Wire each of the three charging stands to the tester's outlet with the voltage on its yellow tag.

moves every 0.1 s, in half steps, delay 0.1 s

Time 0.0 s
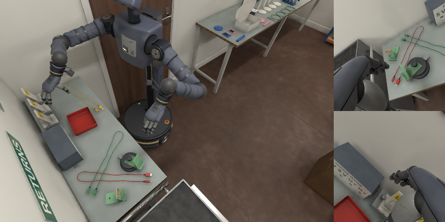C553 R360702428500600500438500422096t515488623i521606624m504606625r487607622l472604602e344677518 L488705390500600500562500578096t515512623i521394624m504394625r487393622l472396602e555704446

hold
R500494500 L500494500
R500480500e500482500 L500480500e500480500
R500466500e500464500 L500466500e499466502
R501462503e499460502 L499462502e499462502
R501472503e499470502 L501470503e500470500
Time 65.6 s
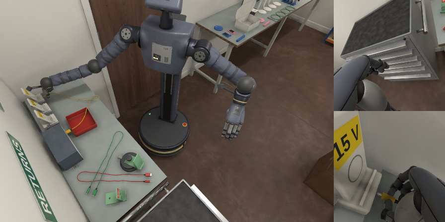C553 R293767488485598490442499582000t518536606i519555609m506545562r490543555l478542550e388714509 L580696380500600500534500594096t515512623i521394624m504394625r487393622l472396602e625696454

hold
R499498502
R497498501
R497498498
R496500495
R495500497
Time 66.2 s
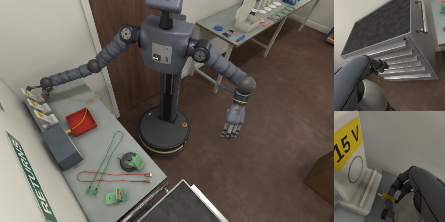C553 R293767488485598490442500581000t518536607i519555609m506545563r490543555l478542550e387713508 L580696380500600500534500594096t515512623i521394624m504394625r487393622l472396602e625696454

R495500497499502502500
R496500495499504502500
R496500495
Rt503519488i505481487
Rt503522486i505478484l500500501
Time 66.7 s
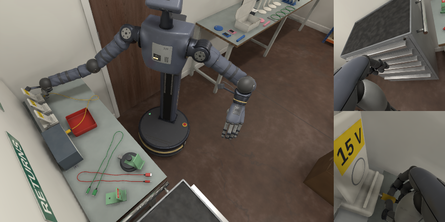C553 R292767487484598490444499583000t517536606i519555609m506545563r490543555l478542550e386711507 L580696380500600500534500594096t515512623i521394624m504394625r487393622l472396602e625696454

Rt504525483i506476481
Rt505529478i507473476
R498498496498500499500t506531475i508471473
R496498495
R494498494498502499500t506530476
R494498494t506529476
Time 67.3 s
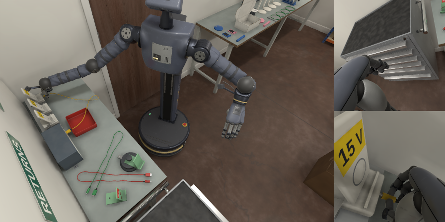C553 R292767487485598489444500583000t517537606i518557609m506545563r490543555l478542551e386710506 L580696380500600500534500594096t515512623i521394624m504394625r487393622l472396602e625696454

R493498496
R493498496500500500500
hold
R495498497
hold
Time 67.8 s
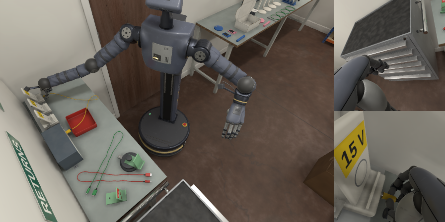C553 R291767487485598489444501583000t516538606i518557608m506545563r490543555l478542551e385709505 L580696380500600500534500594096t515512623i521394624m504394625r487393622l472396602e625696454

R493498493502500501500
R491496492
R491496492501500503500
hold
hold
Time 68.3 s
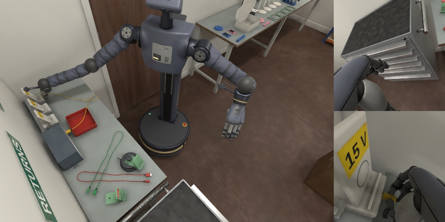C553 R291767486484598490445499583000t516538606i518557608m506545563r490543555l478542551e385708504 L580696380500600500534500594096t515512623i521394624m504394625r487393622l472396602e625696454

R496496495500500500500
hold
hold
R494496494
R492494490
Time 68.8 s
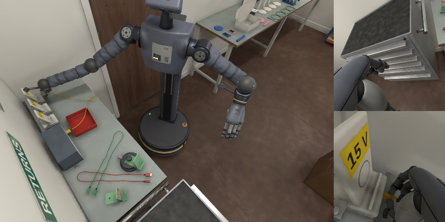C553 R291767486484598491445499583000t516538606i518557608m506545563r490543555l478542551e385708503 L580696380500600500534500594096t515512623i521394624m504394625r487393622l472396602e625696454

hold
hold
R495496497
R497498498499496502500
R497500501500494500500
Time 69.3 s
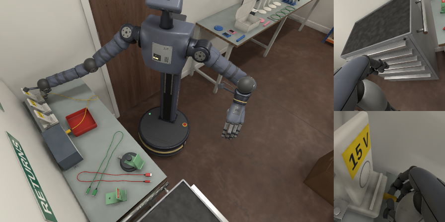C553 R290767486484598490445499583000t516538606i518557608m506545563r490543555l478542551e385708504 L580696380500600500534500594096t515512623i521394624m504394625r487393622l472396602e625696454

R499500502500494500500
R501500503
hold
Rt506527478i508470475
R499500502t506524482i507473479m500501499r500501499l500500499 L500500500
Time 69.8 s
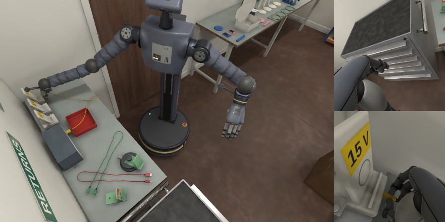C553 R291767486484598490442499582000t517538606i518557608m506545563r490543555l478542551e386710505 L580696380500600500534500594096t515512623i521394624m504394625r487393622l472396602e625696455

Rt505520486i506476484m500501498r500501498l500501498
Rt504517489i505480487
Rt502512493i503485492r500501500
R500500500t501505498i501495498m500500501r500500501l500499501
R501500498t500501500i500501500
Rt500499499i500502499
Rt500498499i500503499
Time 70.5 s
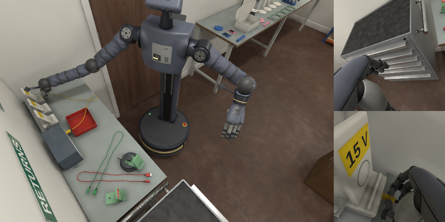C553 R291767486484598490442499582002t518535607i518558609m506546562r490544555l477542550e386710505 L580696380500600500534500594096t515512623i521394624m504394625r487393622l472396602e625696454

Rt500497499i500504499
Rt499489500i498511499m500499505r500500503l501500501
R502492501t499491500r500499505l501498505
R503484502i499506500m500498508r500497508l501498507
R505478503t500499500i500501500m500499507r500498504l501499504
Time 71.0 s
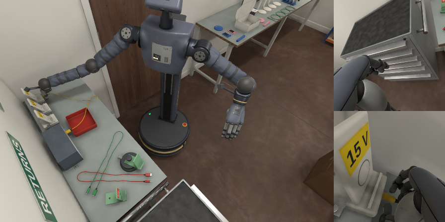C553 R291766486484598490442499582017t517525606i517569608m506545566r490543559l478540553e386711506 L580696380500600500534500594096t515512623i521394624m504394625r487393622l472396602e625696454

R507472504500498500500m500499506r500500502
R517462506500494500500m500500504r500499503l500500502
R531454508500490500500l500500502
R550454511497480501500r500499503
R570456514497472501500r500500502l501500501
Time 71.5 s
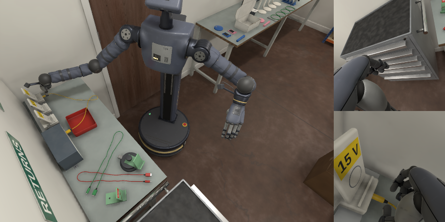C553 R298755488485598488435499576016t517525606i517569608m506544574r490540565l478540558e391719516 L580696380500600500534500594096t515512623i521394624m504394625r487393622l472396602e625696454

R585458516497466501500e548550588
R592460516498462499500
R594462517498460499500l500499501
R595462515497460501500
R593462514497460501500
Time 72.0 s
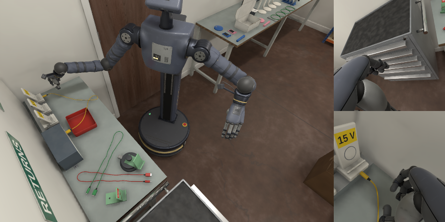C553 R320745492488598482415500553016t517525606i517569608m506544574r490540566l479539559e405730537 L580696380500600500534500594096t515512623i521394624m504394625r487393622l472396602e625696454

R590462515498460499500
R583464515498462499500
R577470513498466499500e539502551
R567474510498472499500e531500544
R557476508498476499500
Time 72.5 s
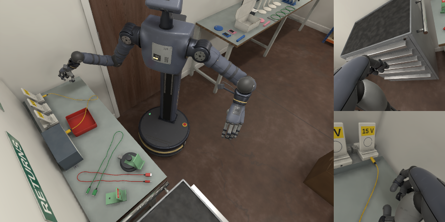C553 R343735496495597478402500522016t517525606i517569608m506544574r490540566l479539559e417732552 L580696380500600500534500594096t515512623i521394624m504394625r487393622l472396602e625696454

R546480506498478499500
R536484506498482499500
R521492504
hold
R500500500
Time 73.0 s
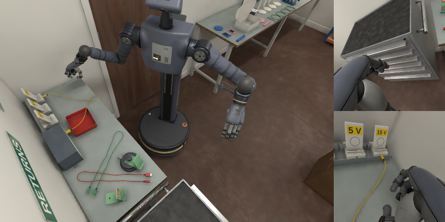C553 R353731497498597476400500507016t517525606i517569608m506544574r490540566l479539559e421732556 L580696380500600500534500594096t515512623i521394624m504394625r487393622l472396602e625696454

L500500500
hold
hold
B500500502
B500500510
B500500523
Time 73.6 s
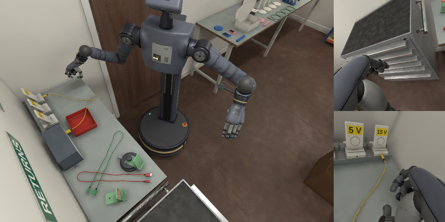C553 R353731496498597476400500507016t517525606i517569608m506544574r490540566l479539559e421732555 L580696380500600500534500594096t515512623i521394624m504394625r487393622l472396602e626696456

R501500498 L502500501 B500500535
B500500546
R501500498 L504500500 B500500555
R501500498500498500500 B500500563
B500500568
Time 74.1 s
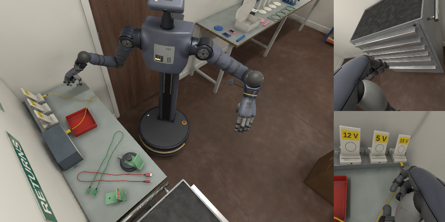C553 R360731467503597476401500488016t517525606i517569608m506544574r490540566l479539559e416732539 L606696396500600500516500599096t515512623i521394624m504394625r487393622l472396602e636696478

L501500503 B500500573
R500498500 B500500577
B500500578
R501500498 B500500577
B500500575
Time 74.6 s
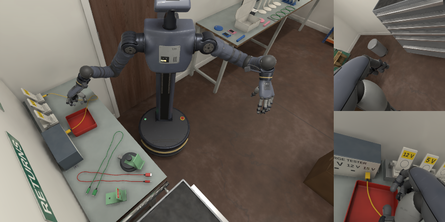C553 R382731427510597478408500460016t517525606i517569608m506544574r490540566l479539559e414732511 L637696429500600500487500599096t515512623i521394624m504394625r487393622l472396602e643696515

B500500571
R499500502 B500500564
B500500556
L498500499 B500500548
R497500501 B500500538
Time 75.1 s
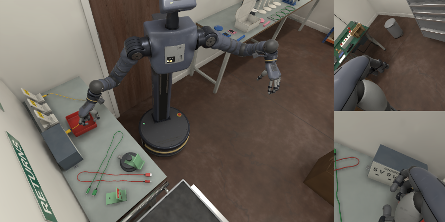C553 R405731402514597481419500441016t517525606i517569608m506544574r490540566l479539559e419732490 L654696458500600500466500594096t515512623i521394624m504394625r487393622l472396602e640696546

L499498497 B500500526
R497500501 L499498497 B500500514
R496500502 L498500496 B503500504
B511500500
B523500499
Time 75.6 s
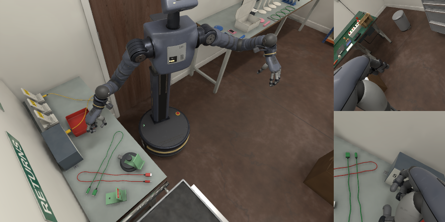C553 R413731394515597481423500436016t517525606i517569608m506544574r490540566l479539559e422732484 L658696467500600500460500592096t515512623i521394624m504394625r487393622l472396602e640696551

R504502493500502500500 B536500500
B547500500
B555500500
B560500500
B563500501
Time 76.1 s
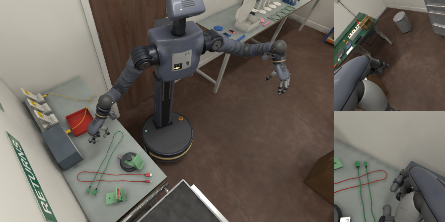C553 R422731373515597481423500436016t517525606i517569608m506544574r490540566l479539559e432732460 L667697445500600500460500592096t515512623i521394624m504394625r487393622l472396602e650696528

B563500501
B559500501
B553500500
R498500503 B545500500
B535500500
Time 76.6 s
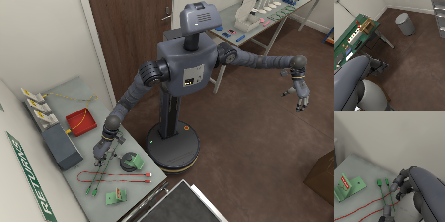C553 R437731341515597482423500436016t517525606i517569608m506544574r490540566l479539559e445732432 L681697414500600500460500592096t515512623i521394624m504394625r487393622l472396602e662696500

B523500500
B510500500
B502500495
L497496508 B499500484
B499500471
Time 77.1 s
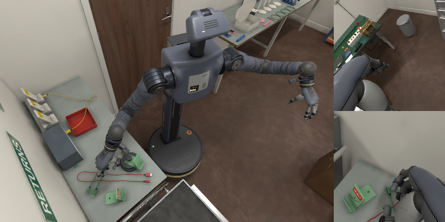C553 R436731338515597481422500438016t517525606i517569608m506544574r490540566l479539559e446732428 L682696407500600500461500592096t515512623i521394624m504394625r487393622l472396602e665696492

R498502499 L499500494 B500500460
B500500450
R498500499 L498500496 B500500441
B500500434
R498498503 B500500429
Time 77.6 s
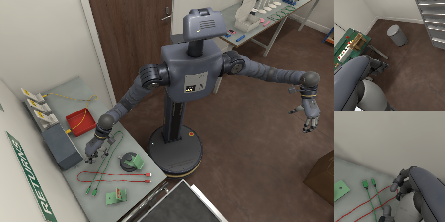C553 R417731357511597479412500452016t517525606i517569608m506544574r490540566l479539559e442732446 L671697382500600500478500597096t515512623i521394624m504394625r487393622l472396602e669696466

R499500502 B500500425
L499500497 B500500422
B500500422
B500500425
B500500429
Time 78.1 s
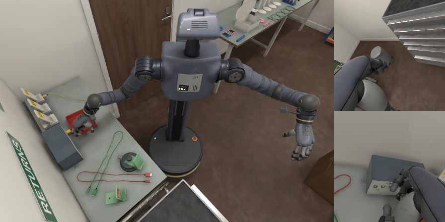C553 R392731395505597476402500479016t517525606i517569608m506544574r490540566l479539559e441732474 L642696347500600500506500600096t515512623i521394624m504394625r487393622l472396602e665695428

B500500434
L502500501 B500500442
B500500451
R501500498 L502500501 B500500461
B500500472
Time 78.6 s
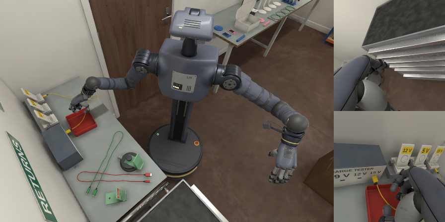C553 R380731429500597476400500501016t517525606i517569608m506544574r490540566l479539559e446732493 L614696326500600500528500596096t515512623i521394624m504394625r487393622l472396602e655695402

L503500502 B500500484
R499498497
hold
R501500498
L500500500
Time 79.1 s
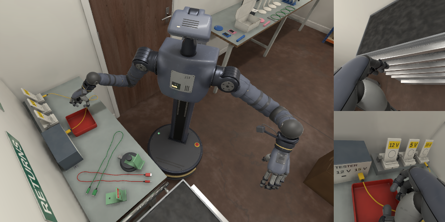C553 R379731434499597476400500505016t517525606i517569608m506544574r490540566l479539559e446732495 L609696323500600500532500595096t515512623i521394624m504394625r487393622l472396602e653696399

hold
hold
Re506508487
Re519528451
Re529540417
